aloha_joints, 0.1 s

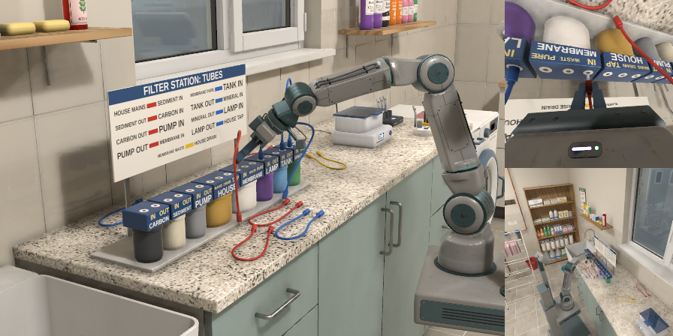R joints 11 13 38 95 -34 33 36, 643 187 1075, 71 11 -69, -15 99 0, 13. Torso joints 369. Base. Camera 5 1840 1523, 33 -91 -26, -94 -34 -2
[0.197, 0.222, 0.668, 1.657, -0.596, 0.583, 0.633, 0.11, 0.369, 0.000, 0.000, 0.000]

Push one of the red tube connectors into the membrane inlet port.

[0.194, 0.223, 0.665, 1.663, -0.601, 0.576, 0.638, 0.00, 0.369, 0.000, 0.000, 0.000]
